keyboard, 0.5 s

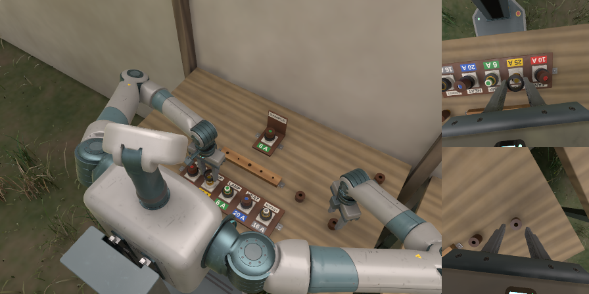R 353 1217 530, -1 100 0, 19 1 -98, 55. L -96 1198 709, 0 100 0, -85 0 53, 46. Base. Camera 1292, -4 82 57, 100 4 0

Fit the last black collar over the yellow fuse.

R> f8 q3 L> f1 x10
